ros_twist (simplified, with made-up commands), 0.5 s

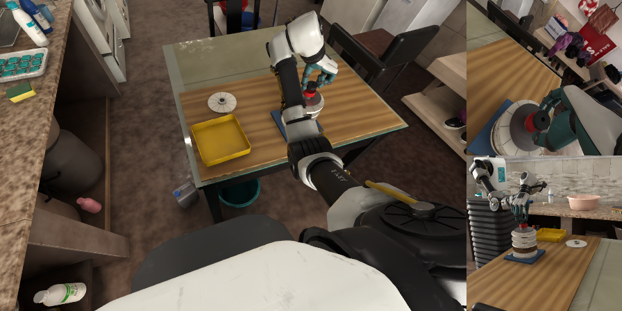R 512 -458 215, 0 0 -100, 1 -100 0, 41, tips 15 18 125, 24 75 125, 6 74 125, -10 40 66, -21 39 59. Base. Camera 70 -26 670, 48 -16 -86, -31 -95 1

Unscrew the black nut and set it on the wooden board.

twist: {linear: {x: 0.001, y: 0.002, z: 0.000}, angular: {x: 0.00, y: 0.00, z: 0.43}}
gripper: {position: 0.015}
thumb: {thumb_x: 0.000, thumb_y: 0.028, thumb_z: 0.000}
index: {index_x: 0.000, index_y: -0.026, index_z: 0.000}
middle: {middle_x: 0.000, middle_y: -0.026, middle_z: 0.000}
ring: {ring_x: 0.000, ring_y: 0.000, ring_z: 0.000}
little: {little_x: 0.000, little_y: 0.000, little_z: 0.000}
cmd_vel: {linear: {x: 0.000, y: 0.000}, angular: {z: 0.000}}
